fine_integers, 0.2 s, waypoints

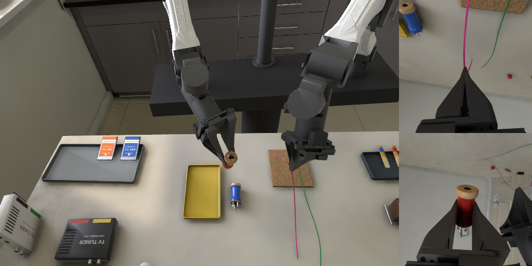R 491 -169 154, 78 45 -43, -48 88 4, 22. L 503 -20 128, 52 -14 -84, -6 98 -20, 0. Camera 870 -182 671, -67 -8 -74, -1 100 -10
49083,-16869,15419,-4766,19786,3620,2225,50268,-1959,12830,-1516,25893,-2422,0

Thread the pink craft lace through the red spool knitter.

49075,-16860,15432,-4764,19790,3618,1224,50448,-1954,16890,-1971,25292,-3621,0
